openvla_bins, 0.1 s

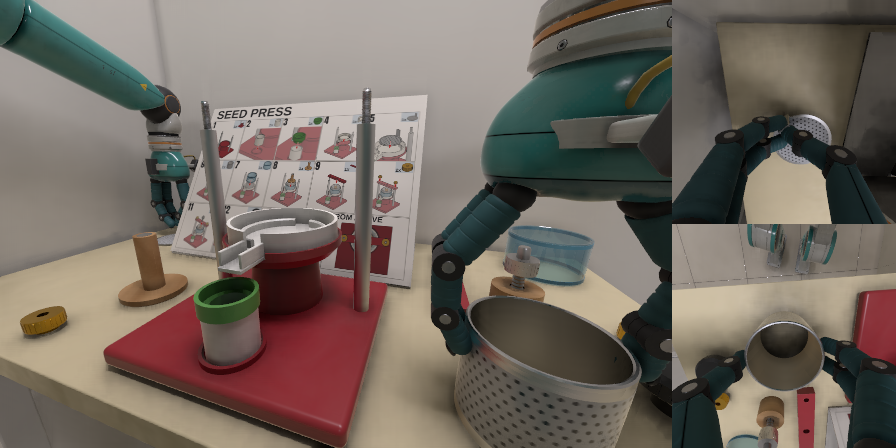R 125 69 159, 0 97 26, -94 -9 32, 74, tips 0 -46 146, 12 45 147, -12 45 147. L -352 -8 570, -1 97 25, 94 10 -33, 0, tips 0 5 144, 12 -5 146, -12 -3 145. Base. Head 34 15. Camera 173, 0 -97 -26

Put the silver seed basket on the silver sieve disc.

128 128 128 128 128 128 120 128 128 128 128 128 128 128 128 128 128 128 128 128 128 128 0 128 128 128 128 128 128 128 128 128 128 128 128 128 128
